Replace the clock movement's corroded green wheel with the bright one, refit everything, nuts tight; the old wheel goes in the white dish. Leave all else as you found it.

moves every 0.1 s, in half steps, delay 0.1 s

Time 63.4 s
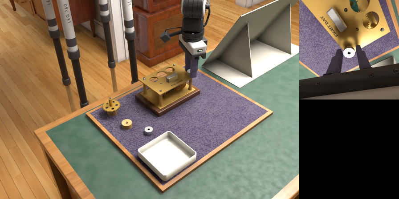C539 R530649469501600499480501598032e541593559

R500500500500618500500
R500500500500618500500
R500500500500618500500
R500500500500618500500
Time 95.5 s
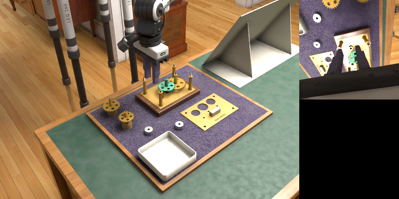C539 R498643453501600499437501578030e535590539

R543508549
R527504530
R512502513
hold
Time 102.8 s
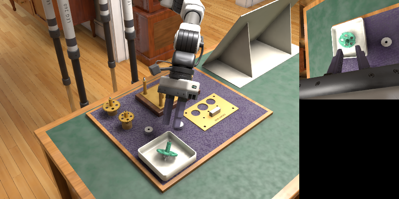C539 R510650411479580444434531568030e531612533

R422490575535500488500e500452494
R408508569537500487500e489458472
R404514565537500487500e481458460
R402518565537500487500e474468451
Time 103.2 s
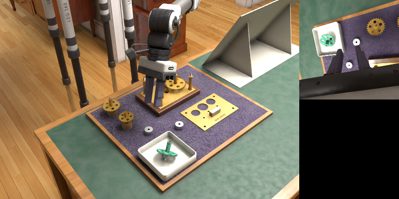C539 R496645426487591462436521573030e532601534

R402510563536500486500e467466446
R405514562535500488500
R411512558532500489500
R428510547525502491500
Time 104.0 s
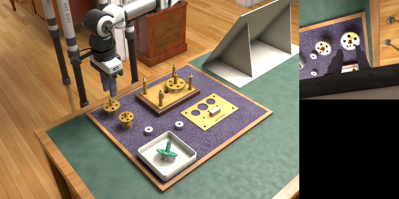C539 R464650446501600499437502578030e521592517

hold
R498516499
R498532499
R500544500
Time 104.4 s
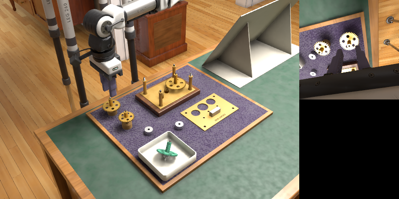C539 R464651447501600500437501578030e521593517

R502548501
R500546500
R500536500
R500520500
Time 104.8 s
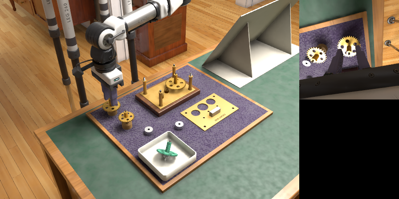C539 R464660447501600500437500578030e521597517

hold
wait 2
R500500500500500500470
hold
hold
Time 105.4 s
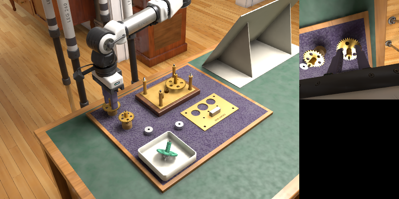C539 R464663447501600500437501578030e521599517

hold
hold
hold
R500488500
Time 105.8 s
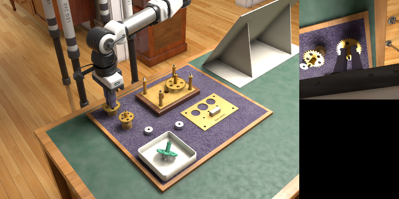C539 R464663447501600500437501578011e521599517

R502468501
R511442504
R526422510
R548422519
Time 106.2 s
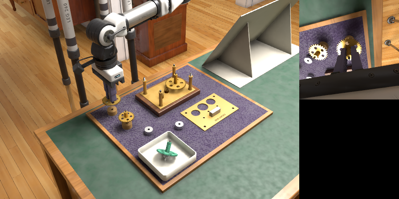C539 R466655447501600500437501578011e522595517

R568436529
R583456535
R591470538
R594480539e539502571
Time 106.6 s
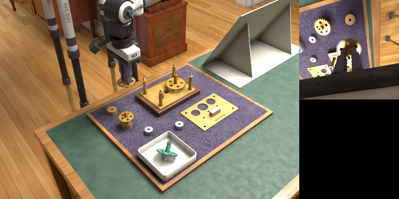C539 R480643453501600499437501578011e528589528

R594484539
R594486539
R592490538500500500500
R576498530
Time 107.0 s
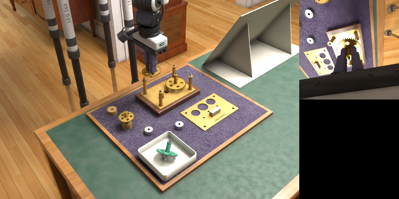C539 R500639462501600500437501578011e536588542

R552510520
R528514511
R511508504
hold
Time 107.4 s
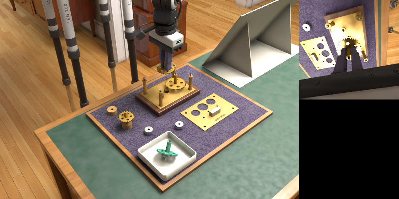C539 R510641466500600499437501578011e539590551

R500500500
hold
R500510500
R500526500
R500546500
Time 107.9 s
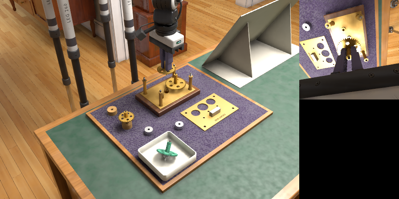C539 R510642466501600499437501578011e539590551

R500560500
R500560500
R502546501
R500534500
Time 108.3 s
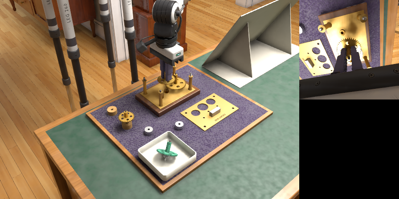C539 R510651466501600500437501578011e539595551

R499526502
R500518500
R500508500
hold
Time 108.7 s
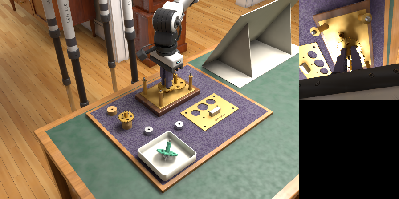C539 R510659466501600500437501578011e539598551

hold
R500502500499500502519
hold
hold
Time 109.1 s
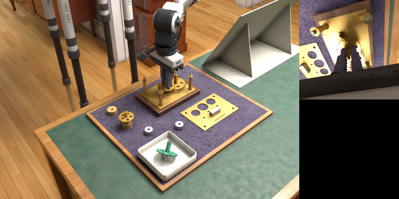C539 R510659466501600499437501578011e539598552

hold
hold
hold
R500490500
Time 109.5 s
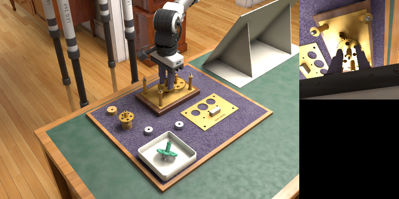C539 R510659466500600499437501578030e539598552

R500470500
R500442500
R498420499
R492410493
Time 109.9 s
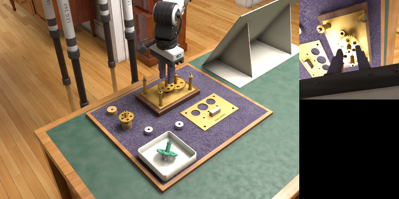C539 R510653466500600499437501578030e539595552

R482416480
R465442463
R451474444e474490430
R440504434501500498500
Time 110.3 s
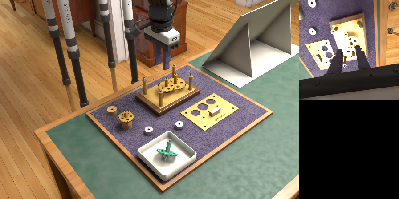C539 R505636460500600499437501578030e537587547

R437526430
R435536430
R435538430
R437538430
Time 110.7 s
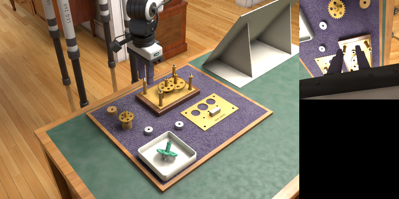C539 R492641446501600500437501578030e530588530

R439538431
R446532440
R457524455
R475514471
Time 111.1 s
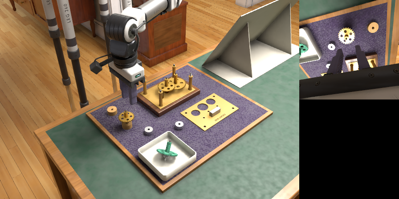C539 R480648433501600500437500578030e520592515

R490506487
R499502497
hold
hold
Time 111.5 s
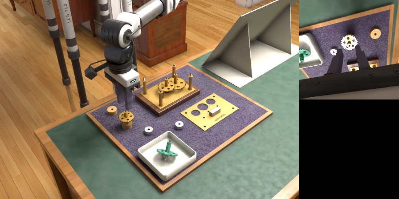C539 R478649430501600499437501578030e516592512

R500522500
R500544500
R500556500
R500548500
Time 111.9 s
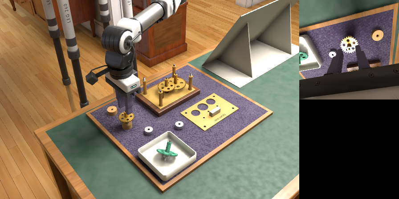C539 R478655430501600499437501578030e517595512

R500530500
hold
hold
R500500500
R500500500500500500470
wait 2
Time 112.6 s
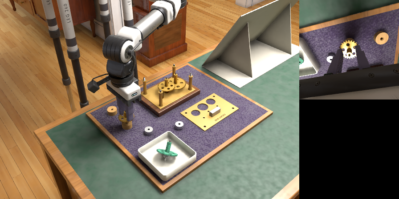C539 R478661430501600499437501578030e517598512

hold
hold
hold
R500496500
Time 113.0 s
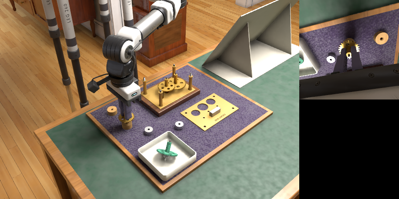C539 R478661430501600499437501578011e517598512

R502478501
R503454503
R514430514
R528418528
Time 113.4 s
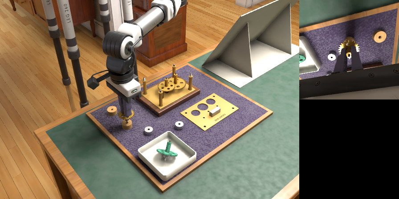C539 R478656430500600499437501578011e517596512

R546426546e538468547
R560442562e547480561
R569462570
R573472571
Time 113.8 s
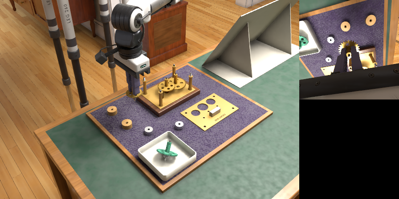C539 R485643437501600499437501578011e524589522

R570482573
R566488569502498501500
R551502552
R533512532
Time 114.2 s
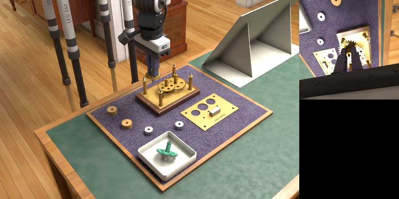C539 R501637454501600499437501578011e534587538

R514512514
R505504504
hold
hold
R500518500
